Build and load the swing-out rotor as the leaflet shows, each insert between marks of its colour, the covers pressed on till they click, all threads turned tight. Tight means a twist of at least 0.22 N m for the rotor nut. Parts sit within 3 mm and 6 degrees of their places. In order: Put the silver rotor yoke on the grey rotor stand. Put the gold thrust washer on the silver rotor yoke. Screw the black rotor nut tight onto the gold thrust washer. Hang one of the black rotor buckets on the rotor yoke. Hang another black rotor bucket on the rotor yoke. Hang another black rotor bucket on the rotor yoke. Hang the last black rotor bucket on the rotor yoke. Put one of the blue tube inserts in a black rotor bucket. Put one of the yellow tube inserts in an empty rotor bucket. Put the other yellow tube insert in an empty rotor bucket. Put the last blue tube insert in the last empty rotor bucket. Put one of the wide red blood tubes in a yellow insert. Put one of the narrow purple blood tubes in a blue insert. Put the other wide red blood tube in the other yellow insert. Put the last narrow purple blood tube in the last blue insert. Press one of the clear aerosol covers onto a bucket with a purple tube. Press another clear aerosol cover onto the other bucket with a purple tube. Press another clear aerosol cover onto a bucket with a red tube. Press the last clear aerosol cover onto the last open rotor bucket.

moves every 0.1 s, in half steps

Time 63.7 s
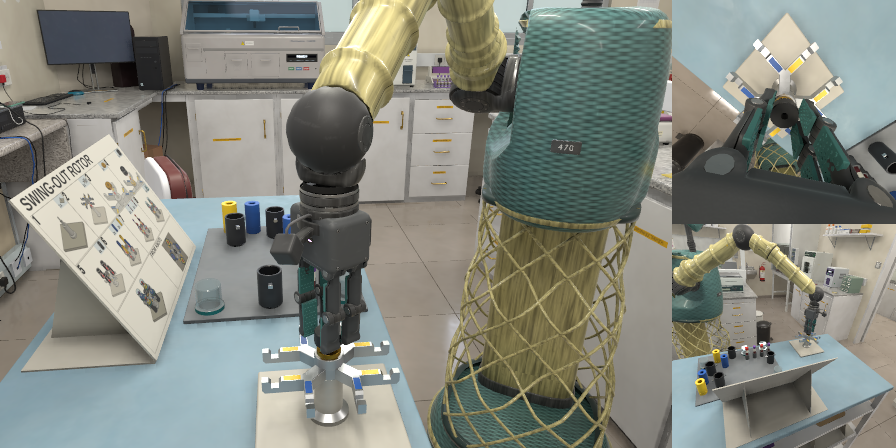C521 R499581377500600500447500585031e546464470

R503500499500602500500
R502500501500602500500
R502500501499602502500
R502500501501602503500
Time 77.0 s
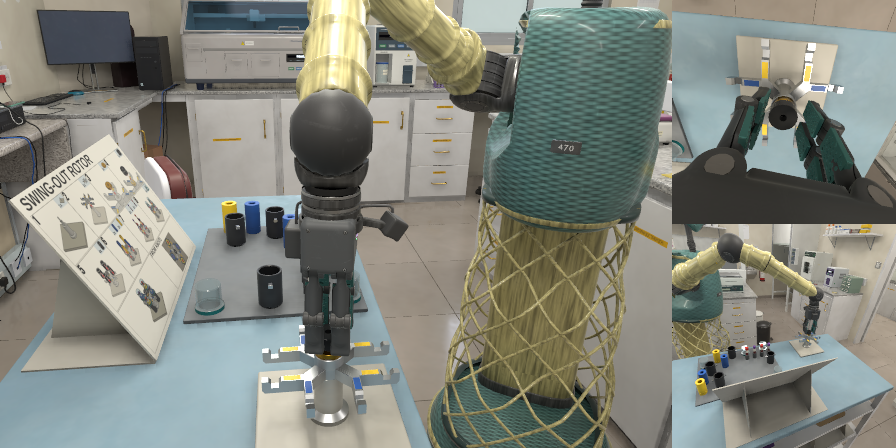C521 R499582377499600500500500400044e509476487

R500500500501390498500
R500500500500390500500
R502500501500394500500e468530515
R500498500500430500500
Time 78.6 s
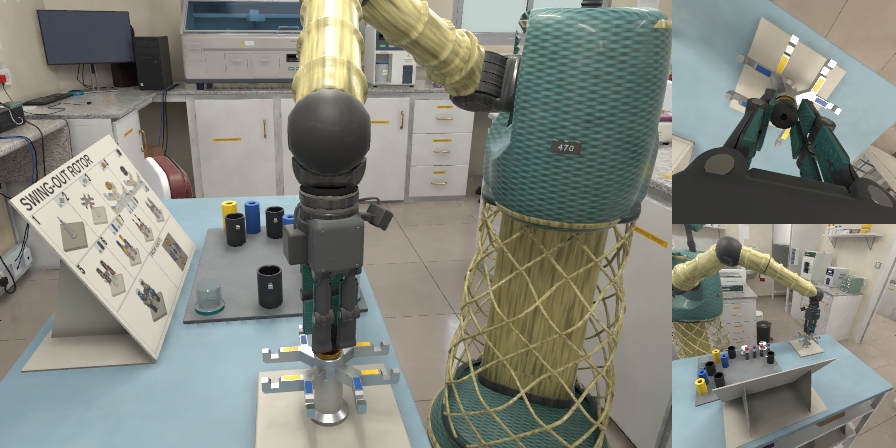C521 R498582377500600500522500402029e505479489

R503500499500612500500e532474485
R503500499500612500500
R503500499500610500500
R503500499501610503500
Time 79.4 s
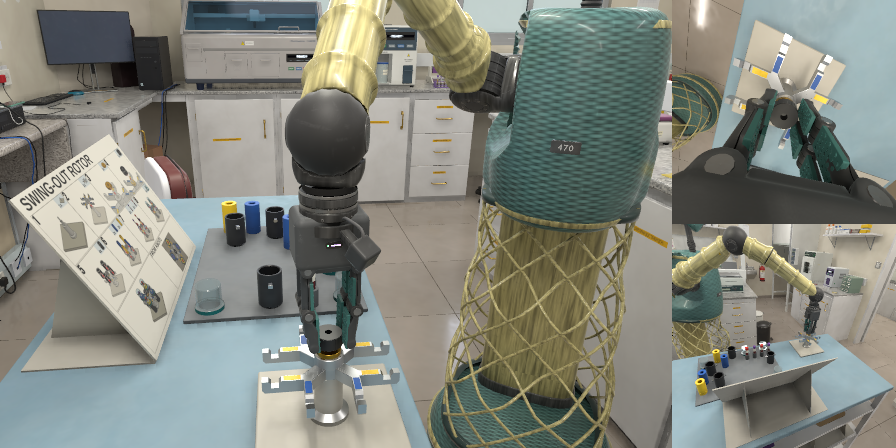C521 R498582377500600500401500487029e521469481

R503500499502610501500
R503500499502610501500
R503500499502610501500
R503500499499612502500
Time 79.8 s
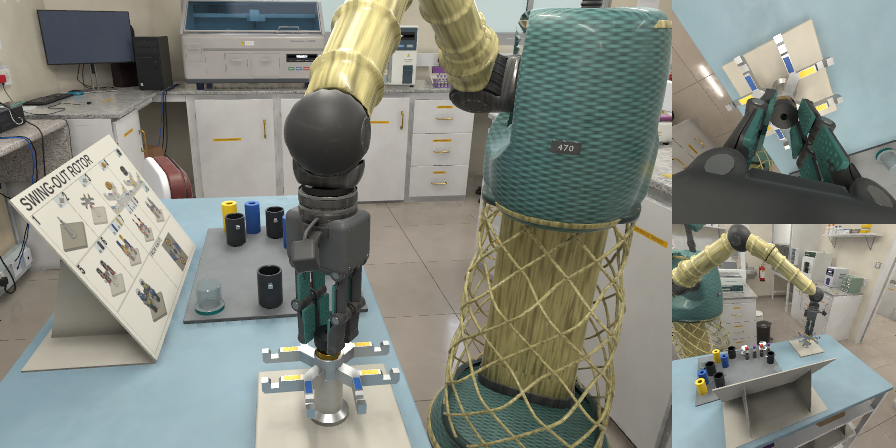C521 R498582377500600500423500564029e533466476

R503500499501610503500e550492476
R503500499502610501500
R503500499500610500500
R503500499500612500500
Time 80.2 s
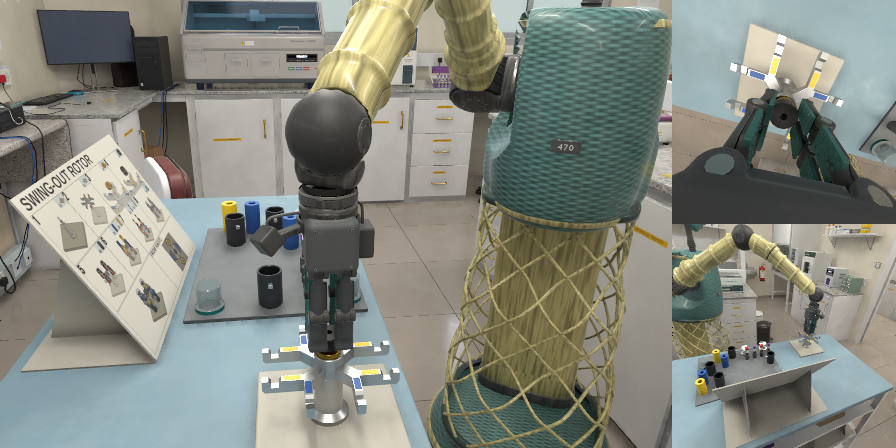C521 R498582377500600500496500600029e543464471

R504500498502612501500
R504500498502610501500
R503500499501610503500
R503500499499610502500
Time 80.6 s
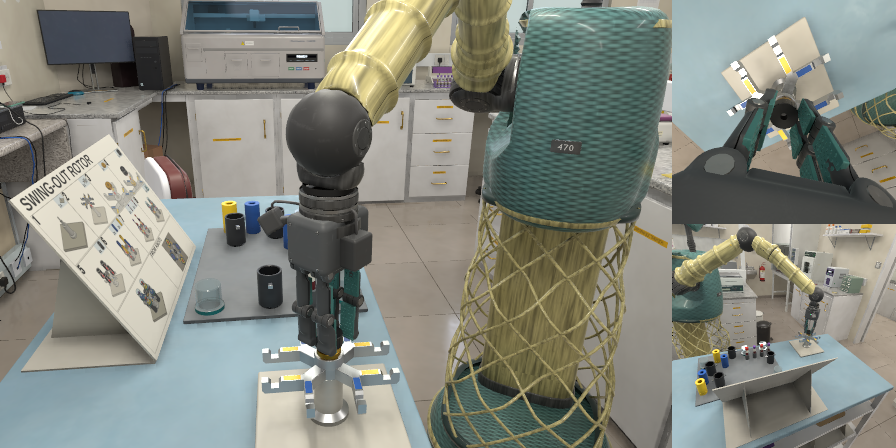C521 R498582377500600500571500571029e555466465

R503500499499610502500
R501500498499610502500
R501500498502612501500
R501500498502606501500
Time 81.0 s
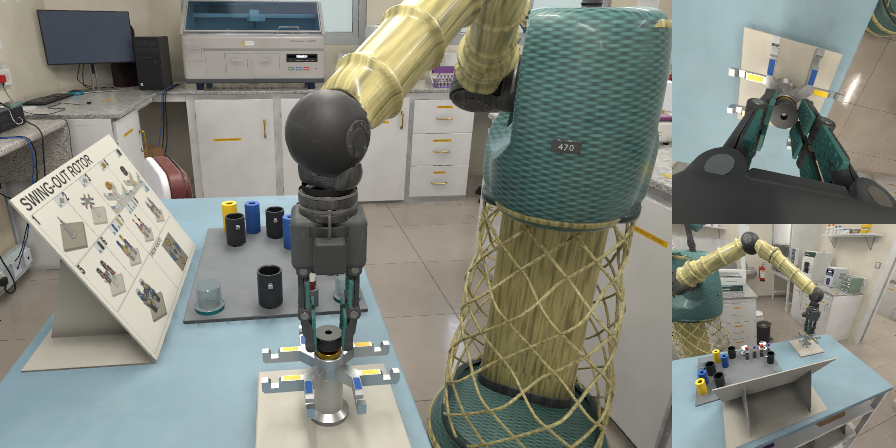C521 R498582377500600500600500506029e565470460

R503500499501568503500
R503500499499526502500
hold
hold
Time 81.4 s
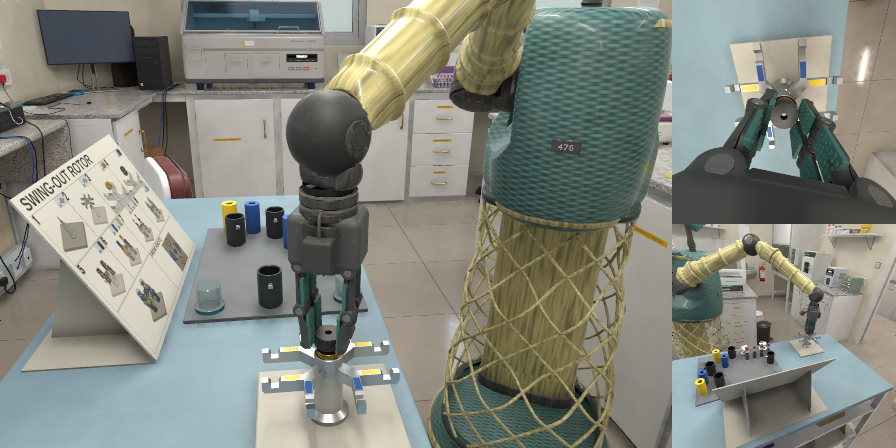C521 R498582377500600500597500475029e569472458

R501500498500500500515
hold
hold
hold
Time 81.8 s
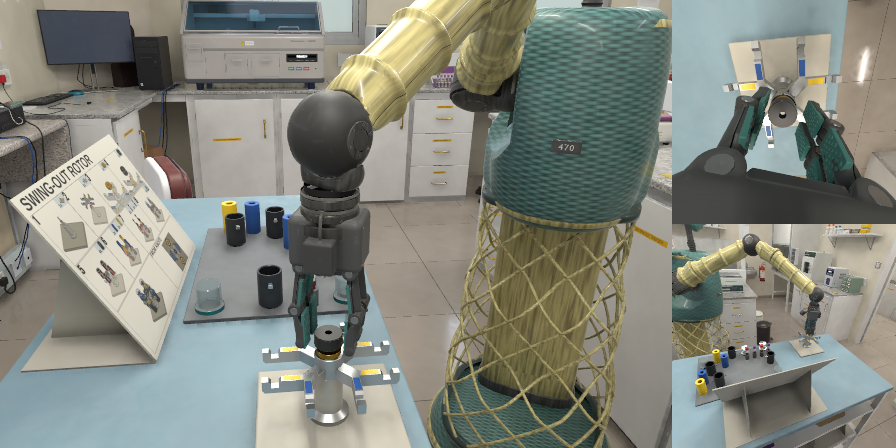C521 R499582377500600500597500475044e569472458

R499500502500478500500
R502500501500436500500
R502500501500402500500
R500498500500390500500
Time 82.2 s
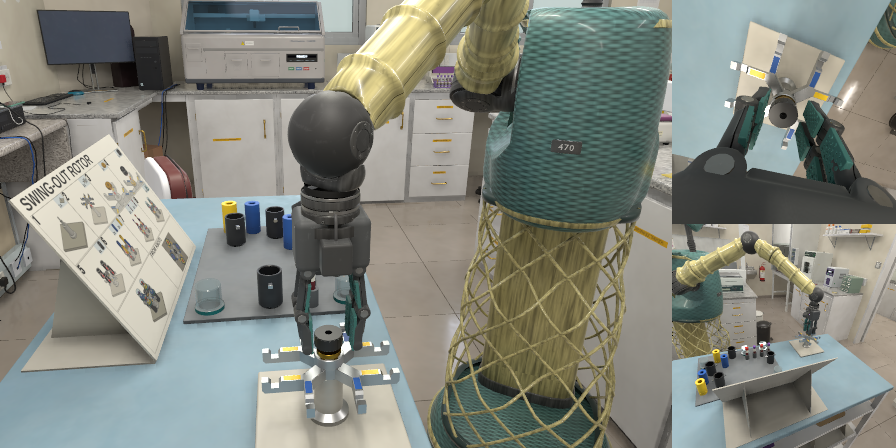C521 R499583377500600500596500526044e565470461

R500498500500390500500
R500498500500390500500
R502500501501388498500
R500500500501388498500e440490527
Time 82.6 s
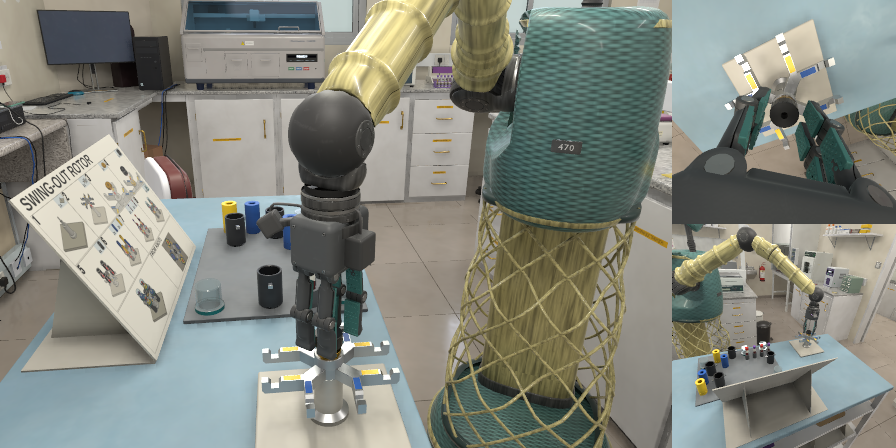C521 R499582377500600500545500589044e555466466

R500500500500390500500
R500498500500390500500
R502498501501390498500
R500498500501390498500
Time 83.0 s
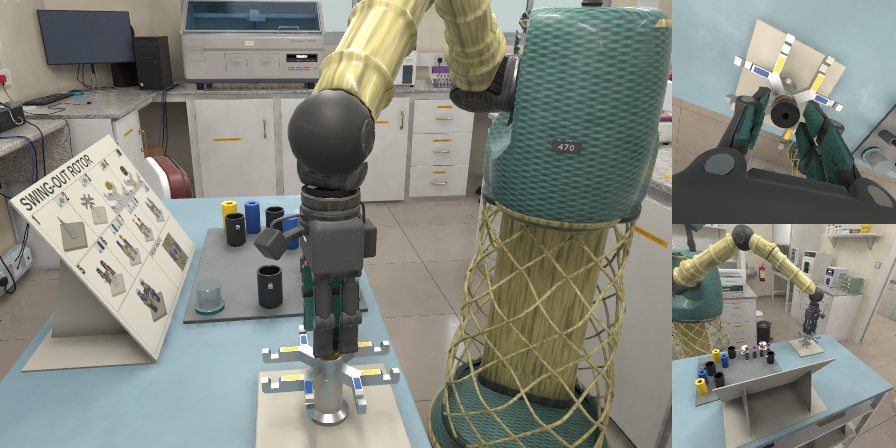C521 R499582377499600500465499594044e543465471

R500500500500390500500
R500500500500390500500
R502500501501390498500
R502500501501390498500e440514527
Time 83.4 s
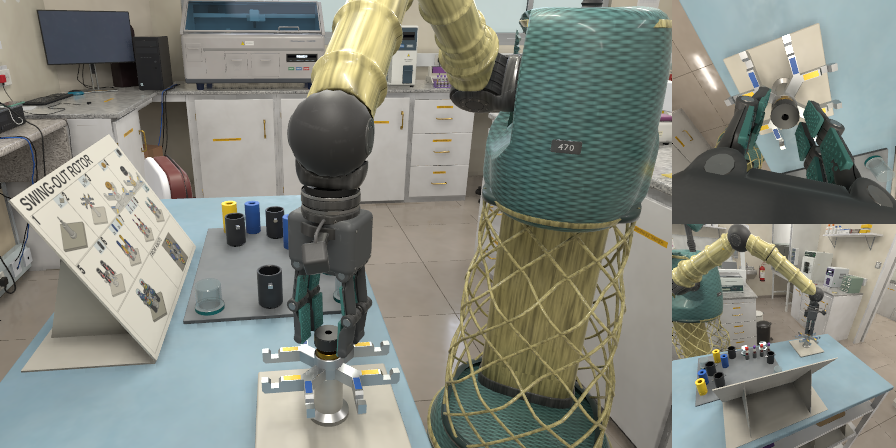C521 R499582377499600501407499538044e532466476

R500500500500390500500
R500500500500390500500
R502500501501390498500
R503500499501390498500
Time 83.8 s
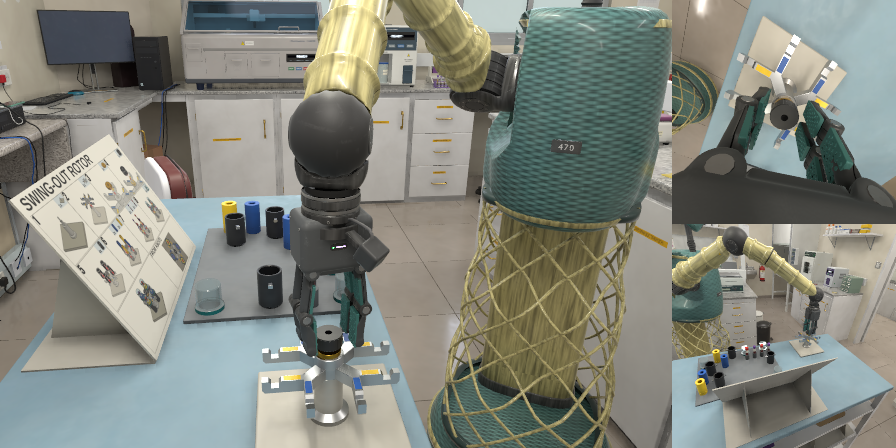C521 R499582377499600500410499457044e521469481

R500500500499390497500
R500500500499390497500
R500500500500390500500e457528521
R503498499500390500500
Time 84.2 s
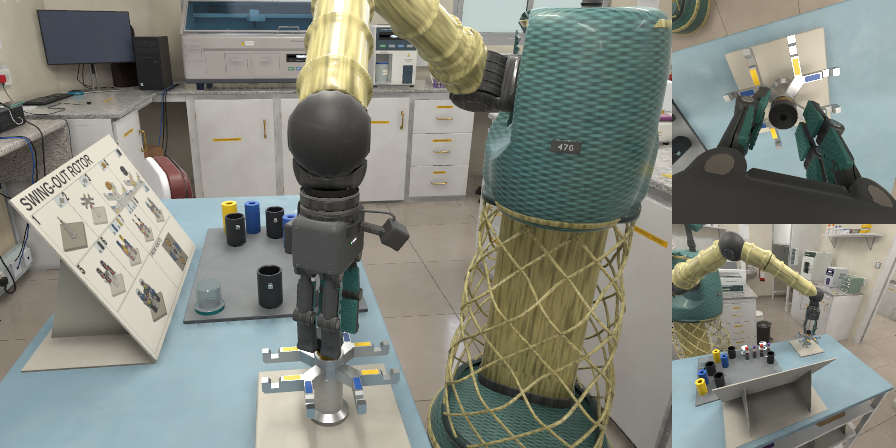C521 R499582377499600500470500405044e512475486

R503500499500390500500
R500500500500388500500
R500500500500390500500
R500500500501390498500
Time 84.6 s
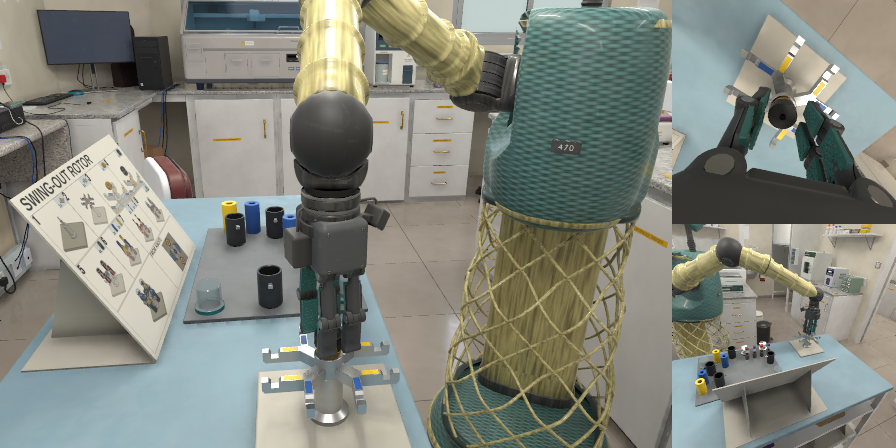C521 R499582377499600500550501413044e505480489

R500500500501410498500e472530513
R502500501500454500500
hold
hold
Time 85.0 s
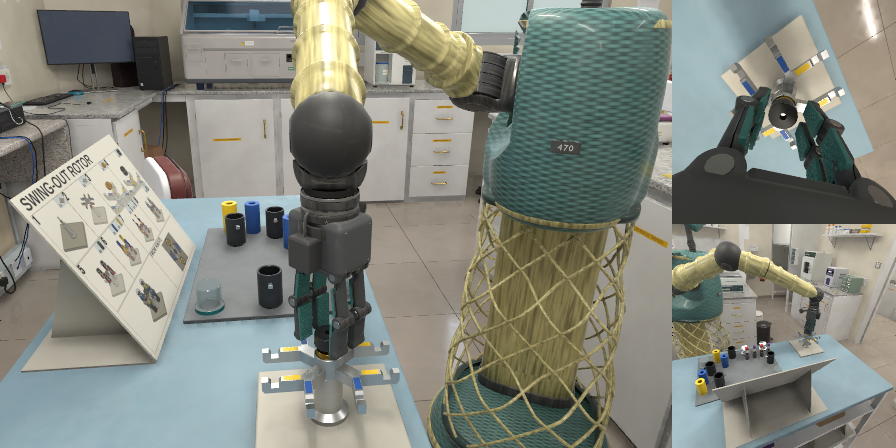C521 R499582377499600500574501433044e501484490

R502498501500500500500
R500500500
hold
hold
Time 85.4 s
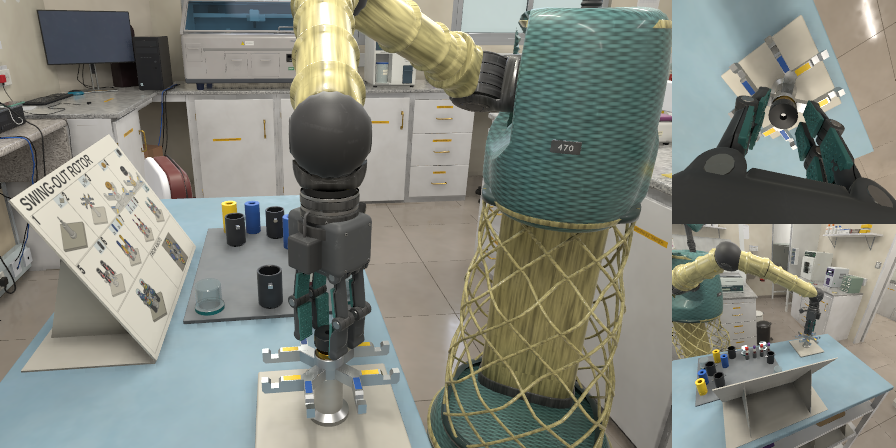C521 R498582377499600500574501433044e501484490

R503498499500500500460
R502498501500500500460
R500498500500500500460
R501500498498500499468
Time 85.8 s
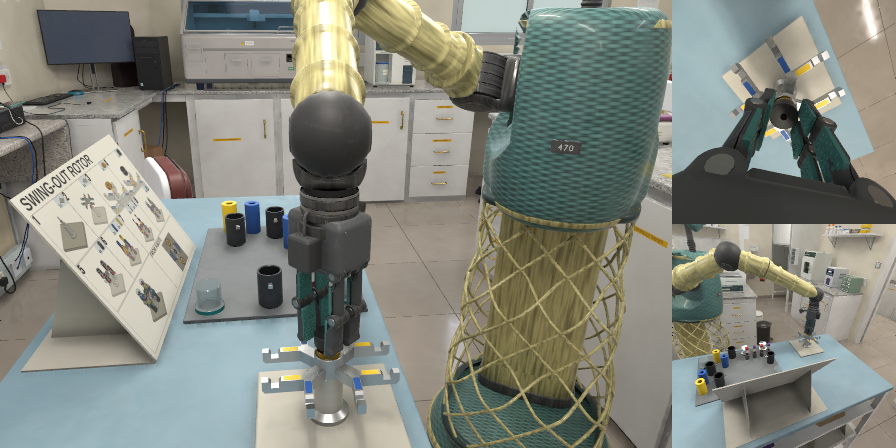C521 R498582377499600500574501433031e501484490

R501500498500506500500
R501500498500542500500
R501500498498584499500
R501500498500606500500
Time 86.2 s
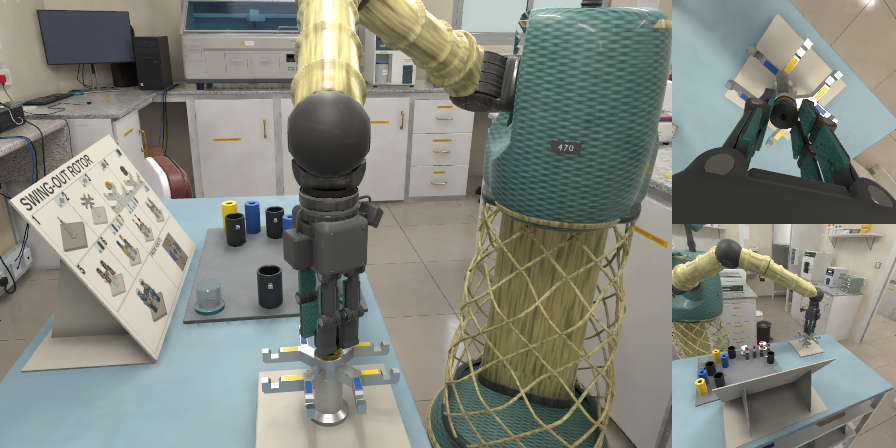C521 R498582377500600500541500409031e503482489

R501500498499610502500
R501500498499612502500e531472487
R501500498499612502500
R501500498499612502500
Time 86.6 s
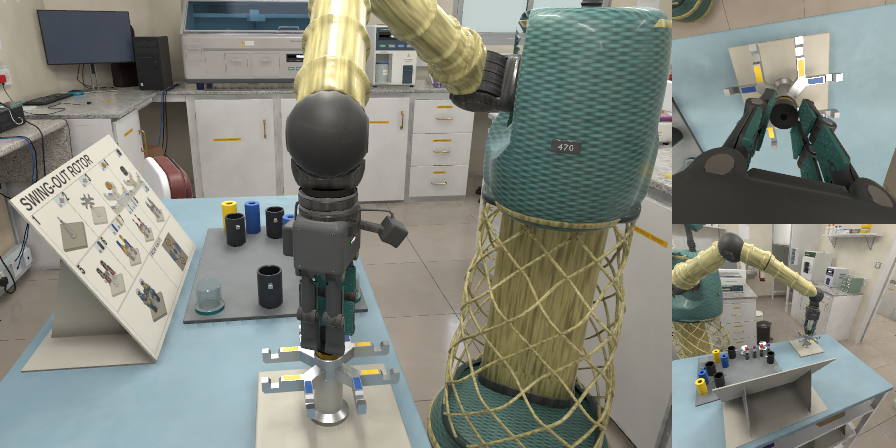C521 R498582377500600500460500408031e510476486

R501500498499610502500
R501500498501610503500
R501500498501612503500e542478480
R501500498501610503500
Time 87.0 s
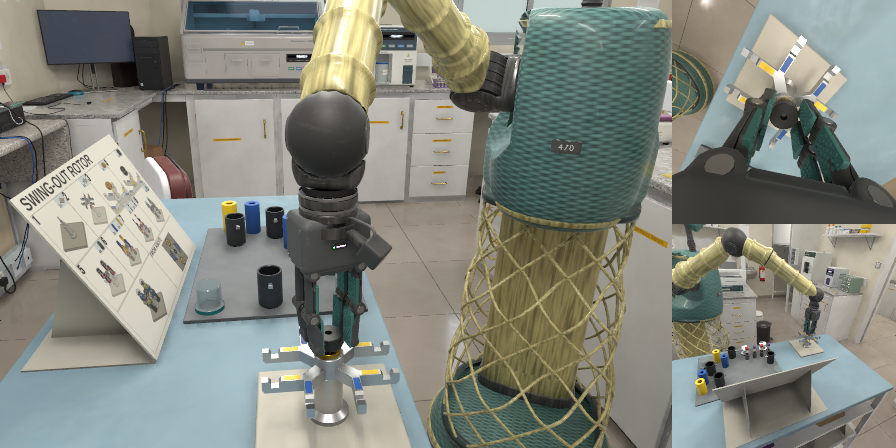C521 R498582377500600500405500467031e519471482

R501500498499610502500
R501500498499610502500
R501500498501612503500
R501500498501612503500
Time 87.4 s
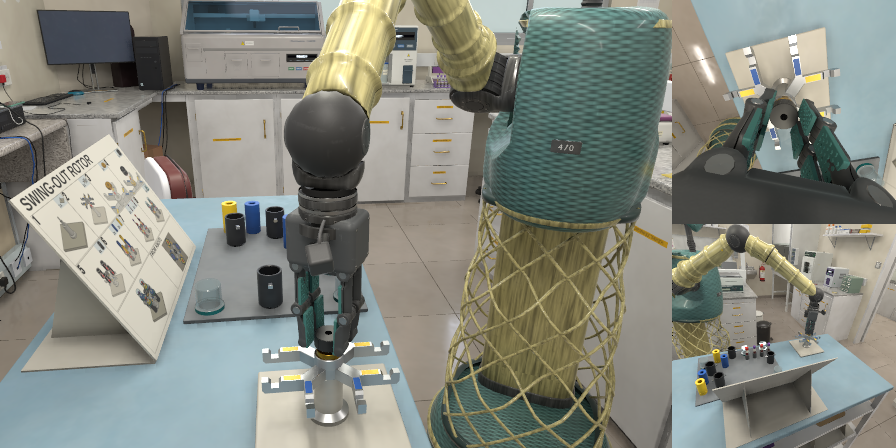C521 R498583377500600500412500548031e529467478

R501500498501610503500
R501500498501610503500
R501500498502610501500
R501500498502612501500e554500474
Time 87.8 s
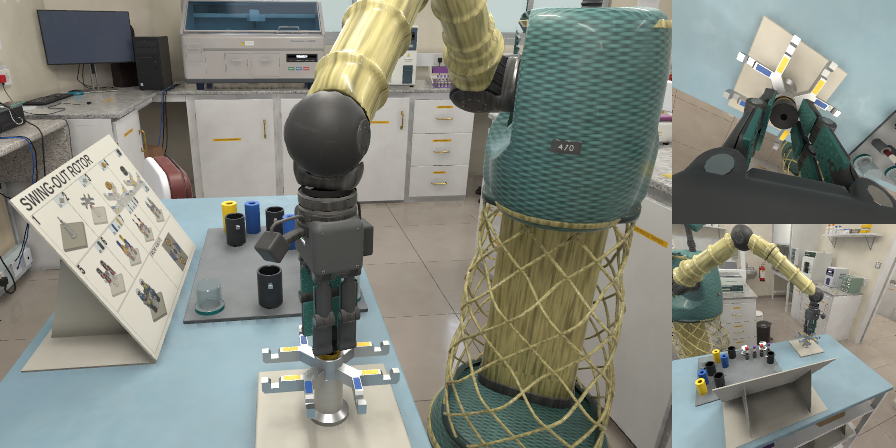C521 R498583377500600500475501597031e540465472

R501500498501610503500
R501500498501610503500
R501500498502610501500
R501500498502612501500
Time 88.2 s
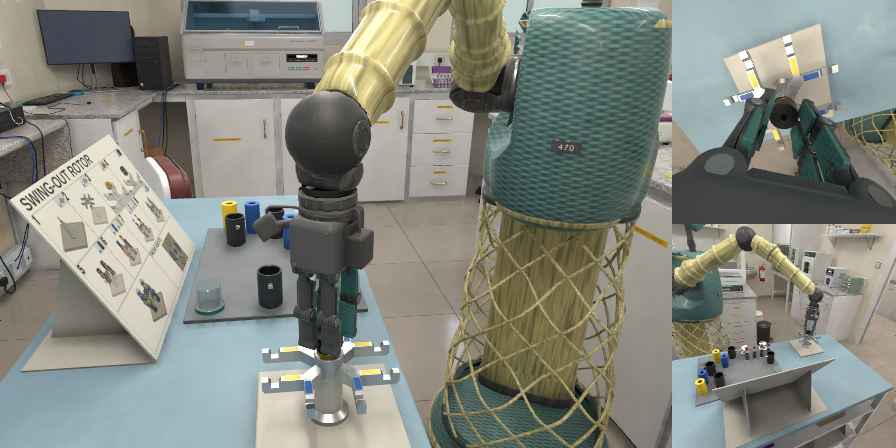C521 R498583377500600499554500584031e552466467

R501500498502610501500
R501500498502612501500
R501500498502610501500
R501500498502610501500
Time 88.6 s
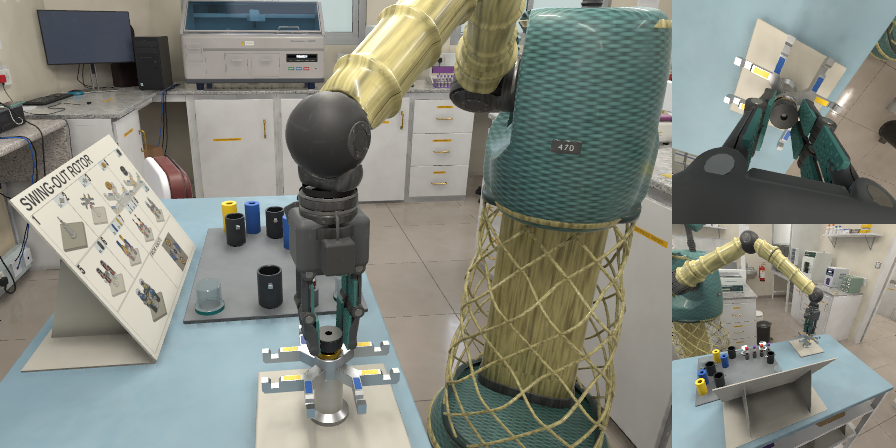C521 R498583377500600500599500517031e563469462

R501500498502606501500
R499500497502570501500
hold
R499500497499504502500
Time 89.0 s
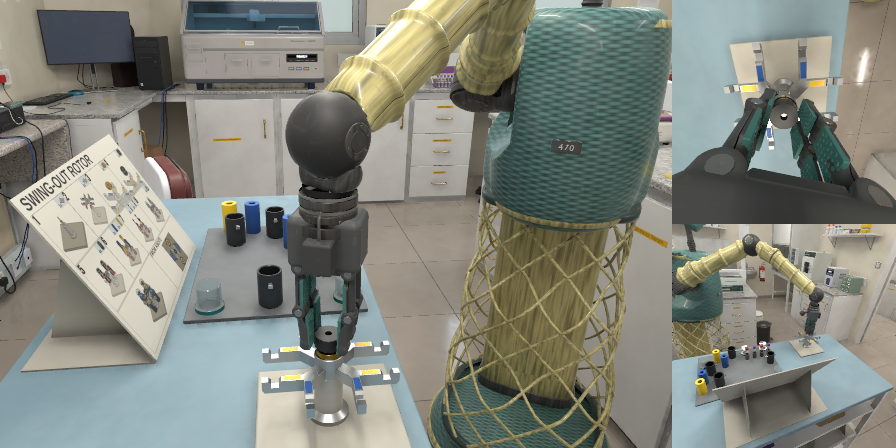C521 R498583377500600500597500476031e569472458

hold
hold
R501500498500500500500
hold
hold
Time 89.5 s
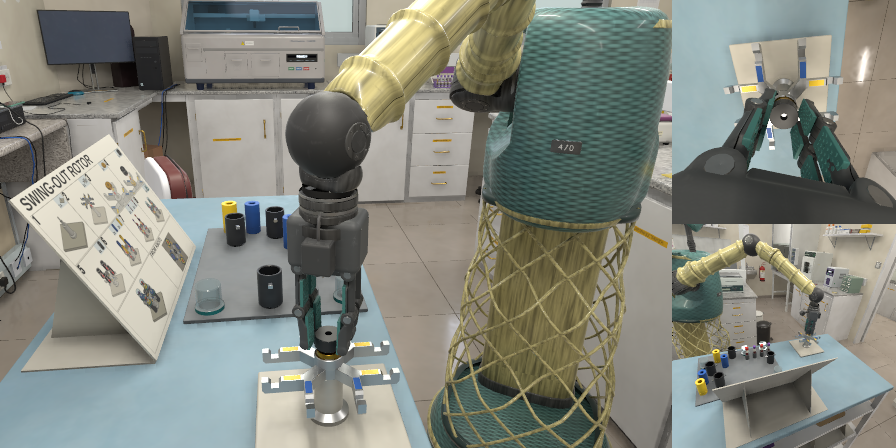C521 R498583377500600500597500474031e569472458

hold
R500500500500500500500
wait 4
R500500500500500500500
hold
hold
hold
R500500500500500500513
hold
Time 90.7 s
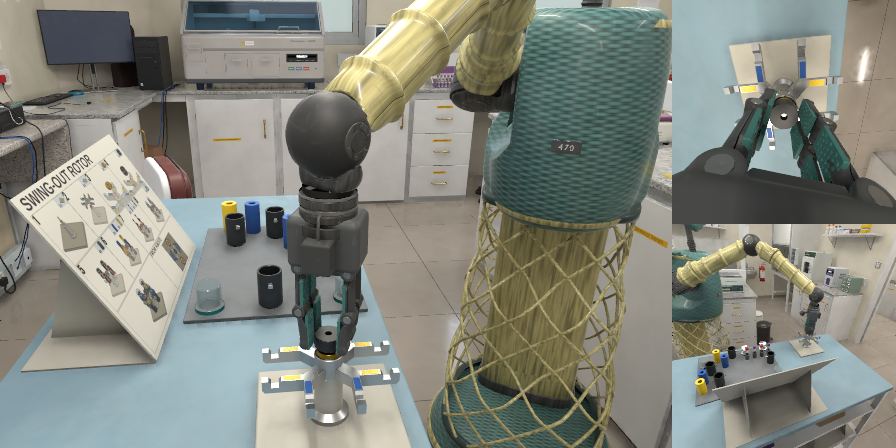C521 R498583377500600500597500474034e569472458

hold
hold
R502500501500480500500e482488509
R500500500500438500500e454476525
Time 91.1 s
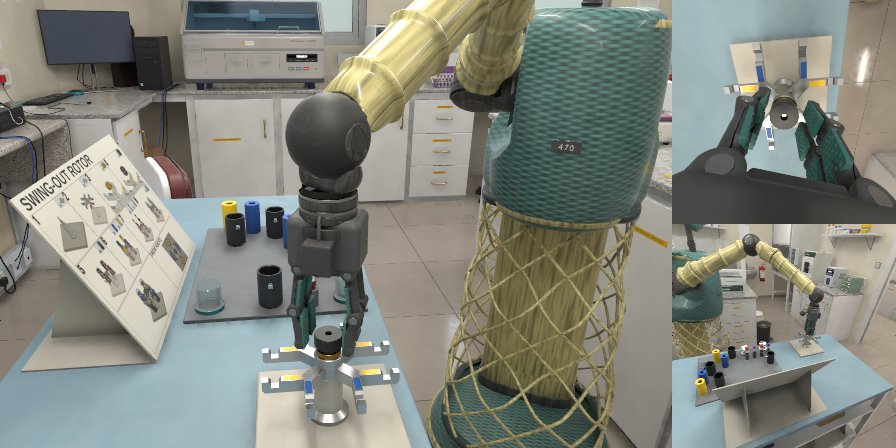C521 R498583377500600500598500479044e568471459

R498498499500404500500
R500498500500392500500
R501498498500390500500
R503498499500390500500
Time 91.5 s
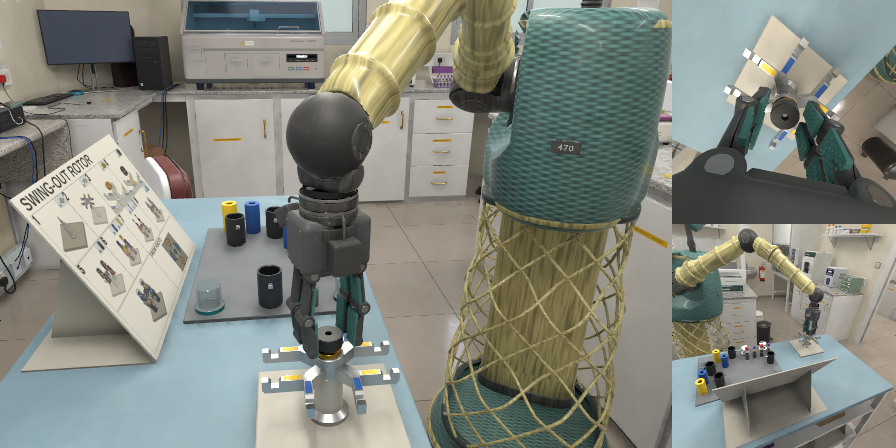C521 R498583377499600500590501544044e557467464

R502500501501390498500
R500500500501390498500e439490529
R500500500501392498500
R500498500499392497500
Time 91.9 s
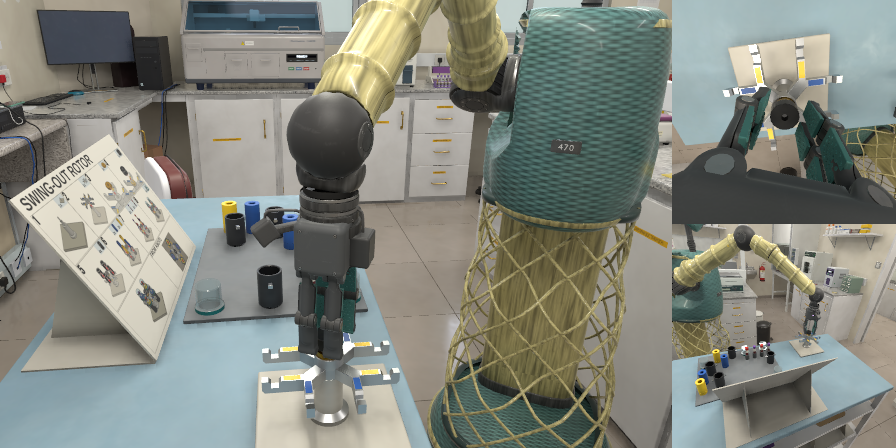C521 R498583377499600500519500598044e545465470

R502500501499390497500
R500500500500390500500
R500500500500390500500
R500498500500390500500
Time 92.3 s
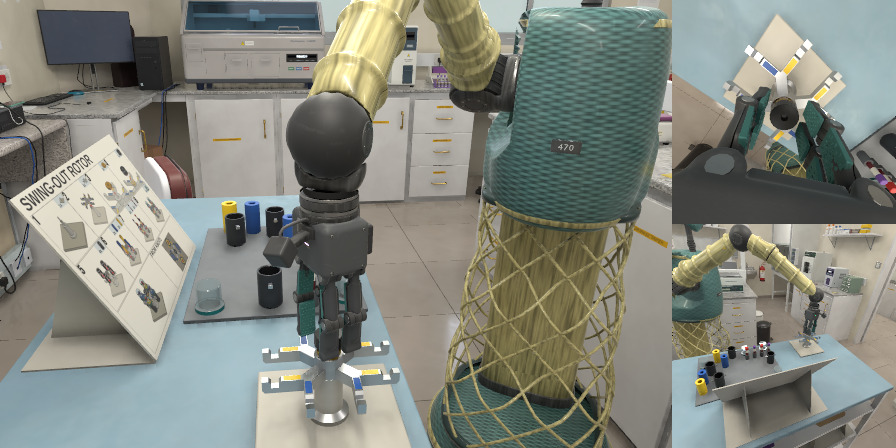C521 R498583377499600500441499581044e534466475

R502500501500390500500
R502500501501392498500
R500500500501392498500e444520525
R500500500501390498500
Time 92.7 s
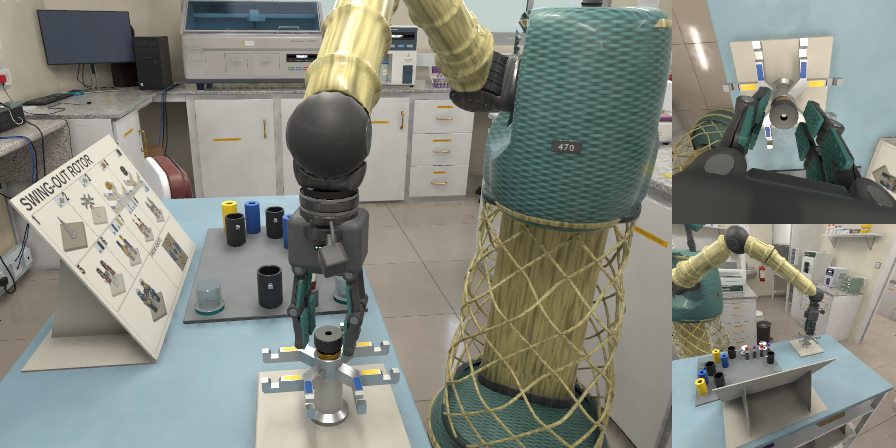C521 R498583377499600500401499512044e523469480

R500500500500390500500
R503500499500390500500
R503500499501392498500
R500500500501392498500e457528521
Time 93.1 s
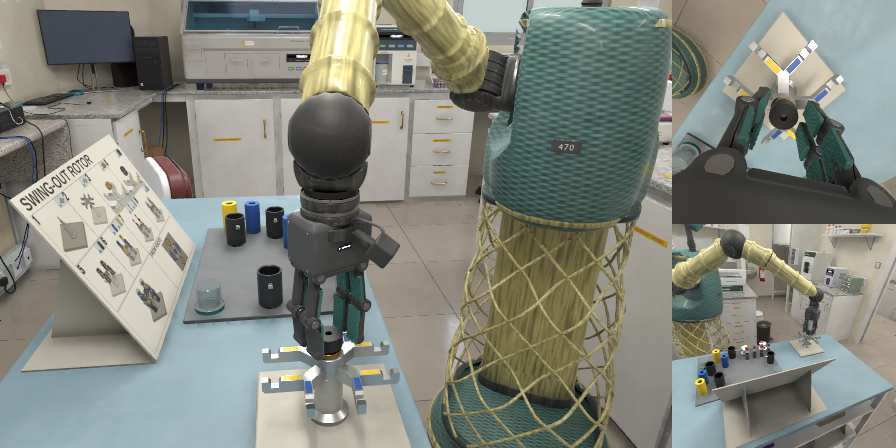C521 R498583377499600501424500435044e514473484

R499500502498390499500
R500500500498390499500
R503498499500408500500
R503498499500450500500
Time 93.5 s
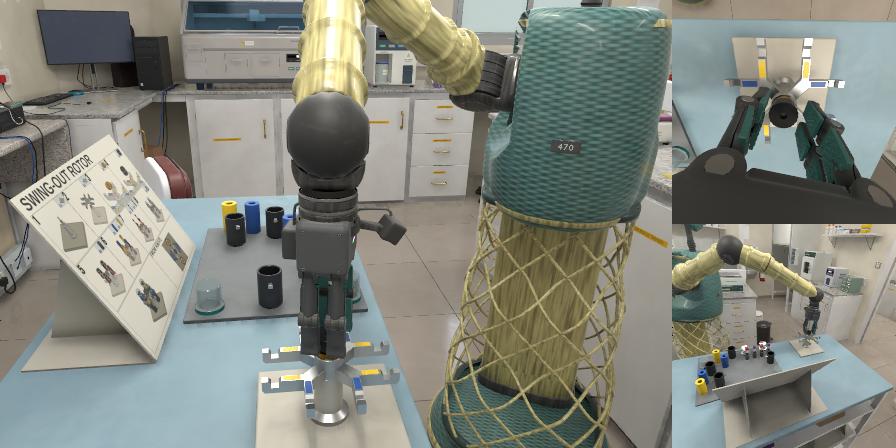C521 R498583377499600500490500400044e507478488

R503500499500484500500
hold
hold
R500500500500502500460
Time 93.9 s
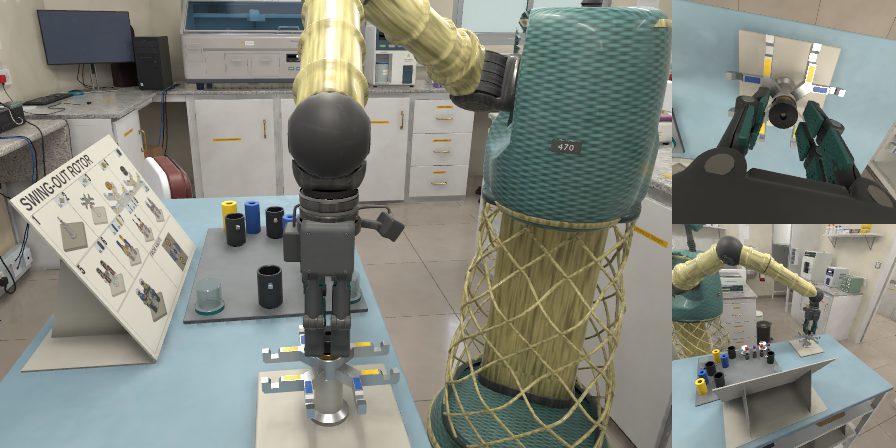C521 R498583377499600500498500400044e506479488

R500500500500500500460
R502498501500500500460
R501498498500500500490
R500498500500518500490
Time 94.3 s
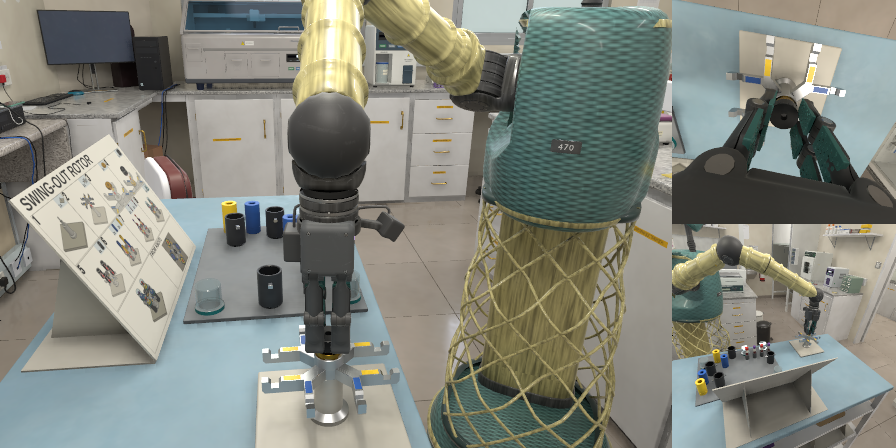C521 R498583377499600500498500400029e506479488

R500498500500558500490e513490495
R501498498500592500500
R501498498500606500500
R501498498499606502500
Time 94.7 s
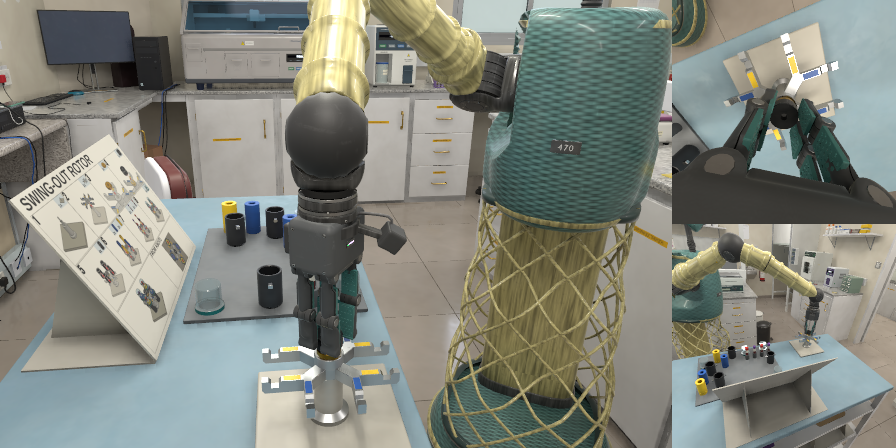C521 R498583377500600500443500418029e511475486

R501498498501606503500e537476484
R501498498501608503500
R500498500499608502500
R501498498499606502500
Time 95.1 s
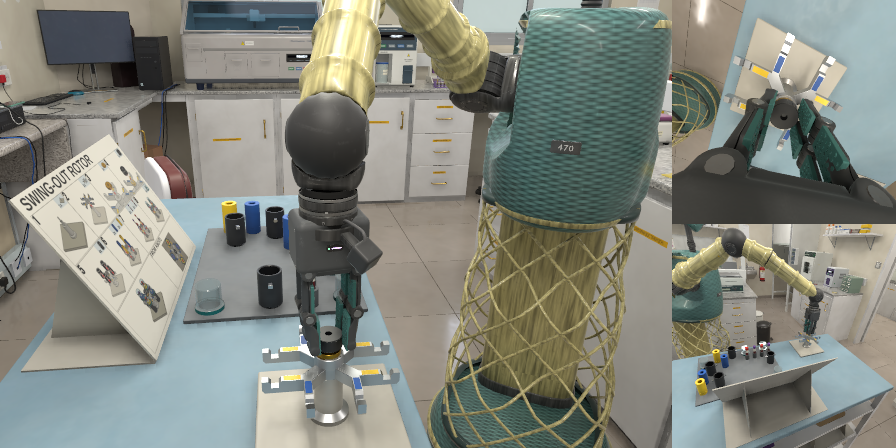C521 R498583377500600500401500484029e519470482

R501498498501606503500
R501498498502606501500
R501498498502606501500
R500498500501606503500e549486478
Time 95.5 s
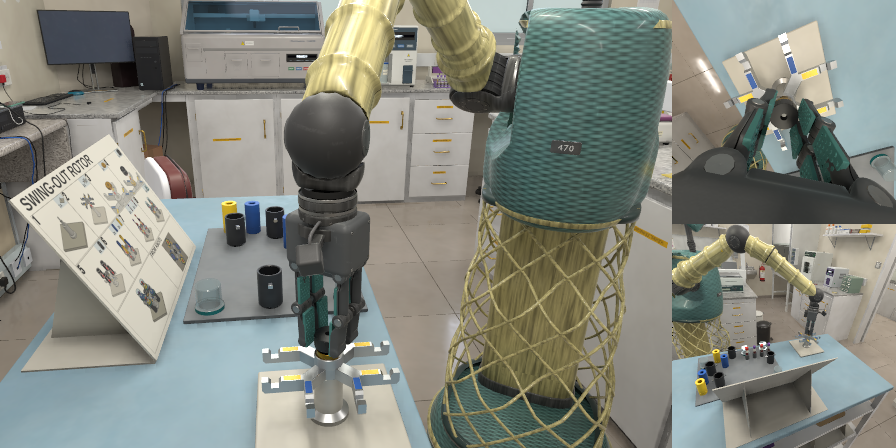C521 R498583377500600500419500559029e529467477

R500498500501608503500
R500498500501608503500
R500498500501606503500
R500498500501606503500
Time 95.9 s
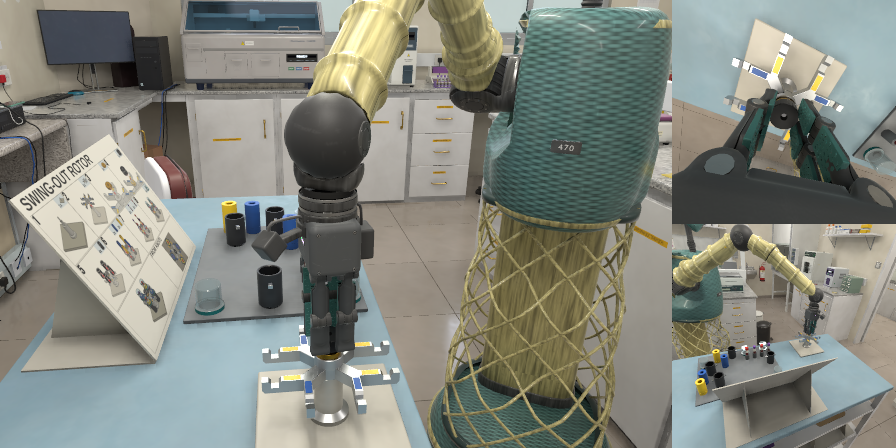C521 R498583377500600500486500599029e540465472

R500498500501606503500
R500498500502602501500
R500498500502590501500
R500498500502574501500e536506483
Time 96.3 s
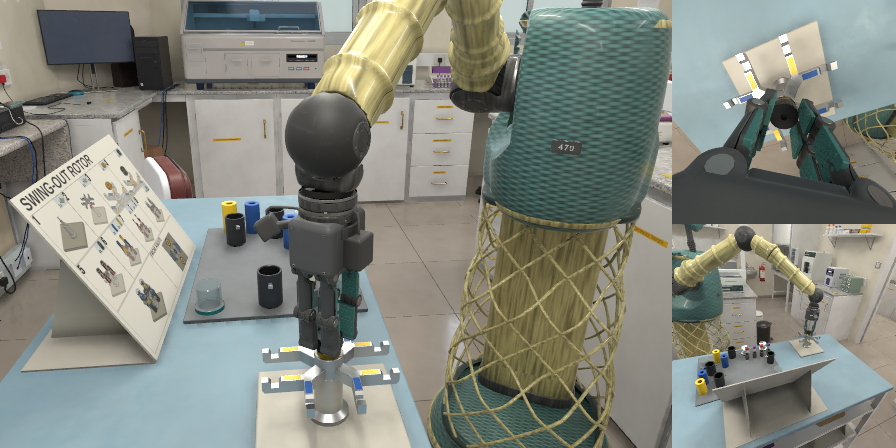C521 R498583377500600499557500582029e551465467

R500498500502560501500
R500498500502550501500
R500498500502548501500
R500498500502548501500
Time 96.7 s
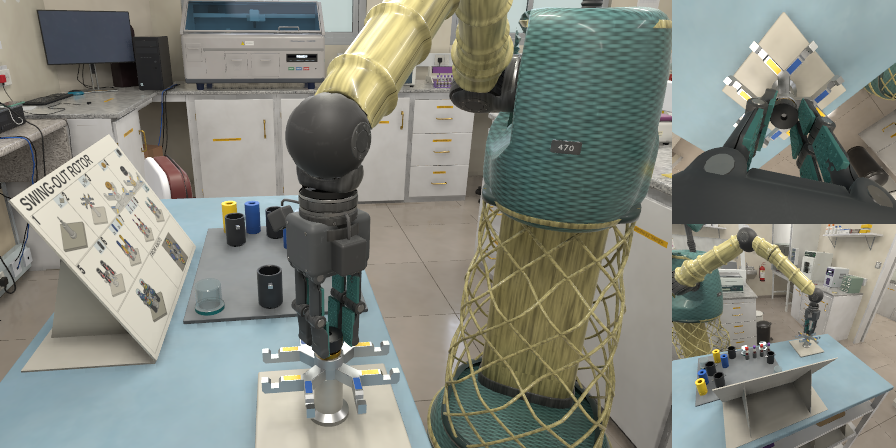C521 R498583377500600500585500553029e556467465

R500498500502546501500
R500498500502542501500
R500498500502532501500
R500500500500494500500
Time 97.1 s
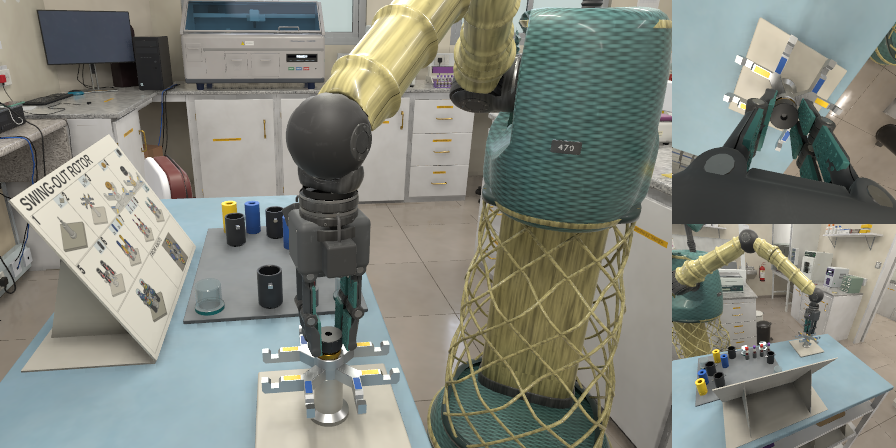C521 R498583377500600500596500528029e560468463

hold
hold
hold
hold
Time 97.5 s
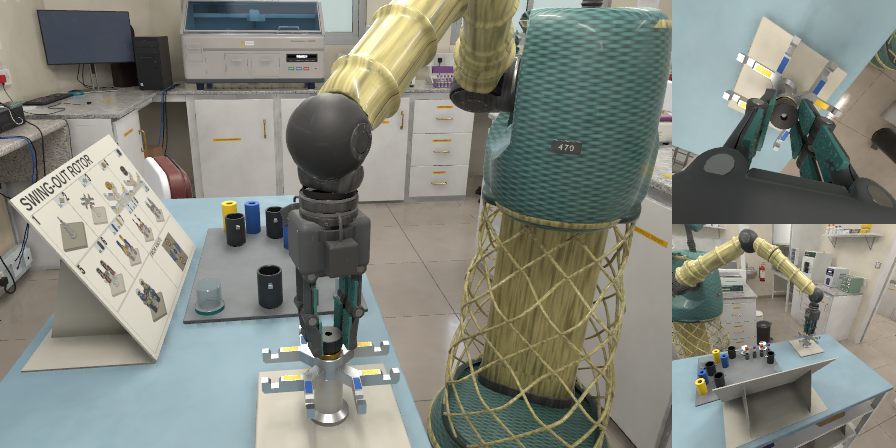C521 R498583377500600500594500534029e559468463

R500500500500498500517
hold
hold
hold
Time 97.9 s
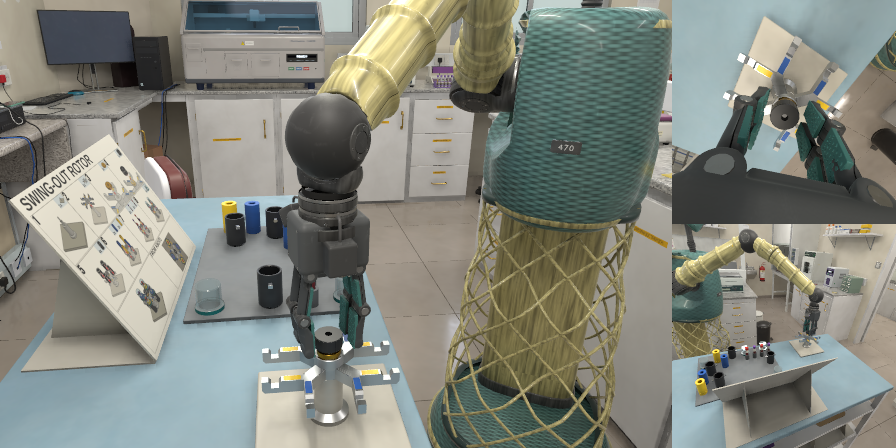C521 R498583377500600500594500534046e559468463

R502496501
R502484501
R501470506500498500516
R500462532500490500500
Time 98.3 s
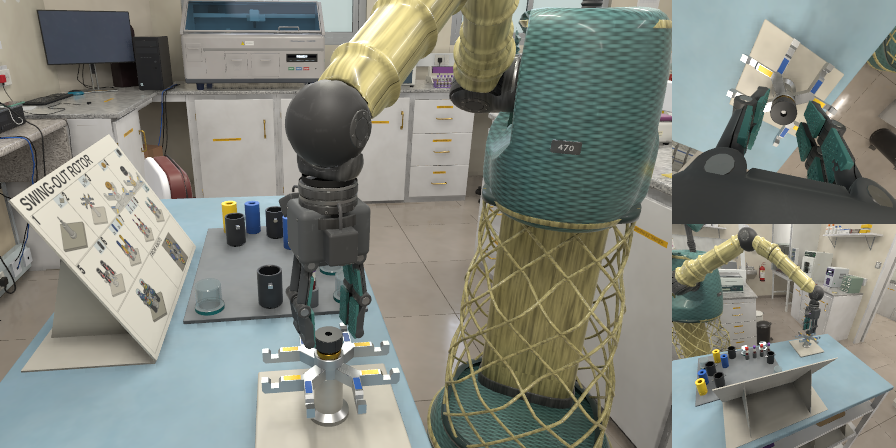C521 R498579378500600500593500536052e559466464

R499464562500482500500
R497472587500474500500
R496484603500468500500
R495494610501468498500
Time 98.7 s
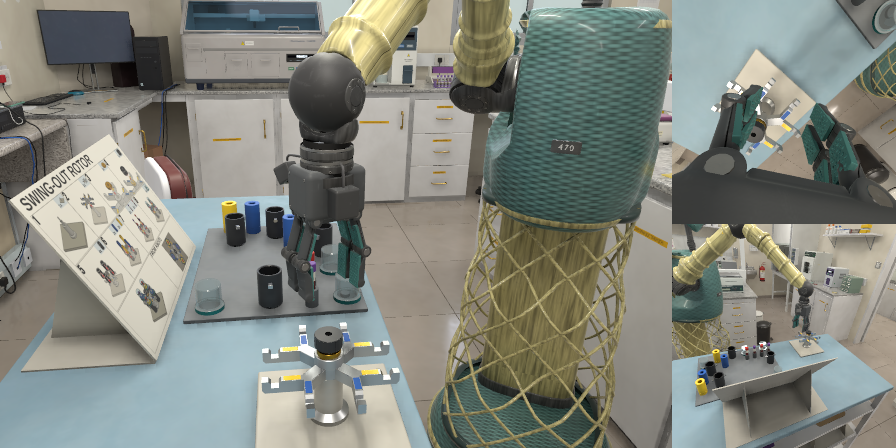C521 R497574395499600499586501551062e559451475

R495498610501468498500
R495498610501466498500
R497498609502466501500e469446571
R497500609502468501500e469450571
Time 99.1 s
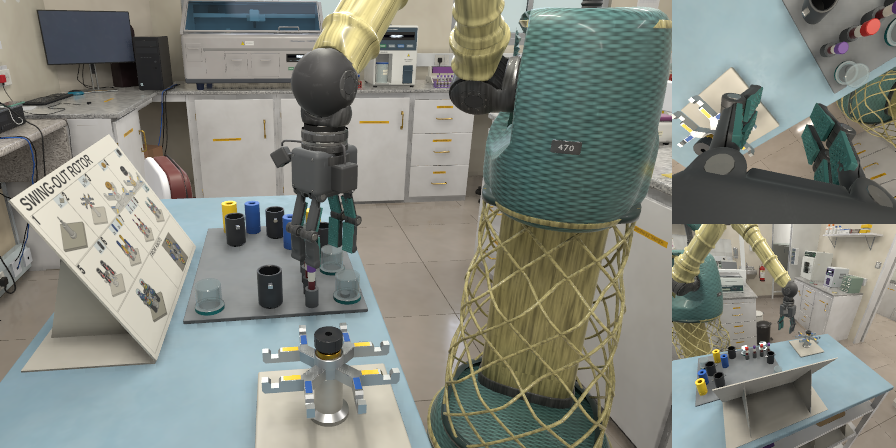C521 R496574421499600499568501573062e553438490

R495500610503468499500
R495498610503466499500
R497498609501466498500
R497500609501468498500
